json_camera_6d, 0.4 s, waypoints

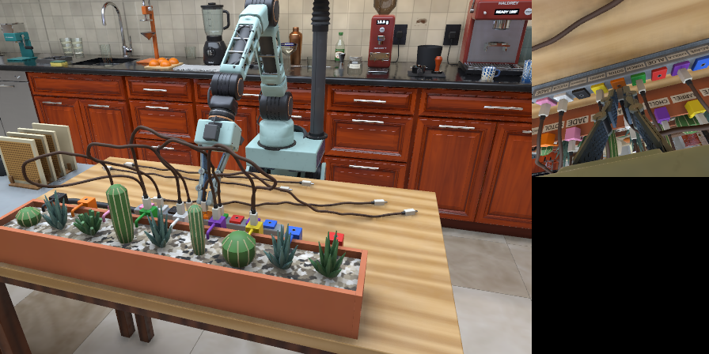R -140 47 927, -16 97 -16, 95 11 -28, 12. Base. Camera 508, -2 -91 -42
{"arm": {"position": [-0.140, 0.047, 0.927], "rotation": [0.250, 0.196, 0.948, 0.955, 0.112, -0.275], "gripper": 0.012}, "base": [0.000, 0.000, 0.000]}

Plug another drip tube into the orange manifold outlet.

{"arm": {"position": [-0.139, 0.074, 0.941], "rotation": [0.258, 0.159, 0.953, 0.955, 0.108, -0.276], "gripper": 0.000}, "base": [0.000, -0.001, -0.001]}
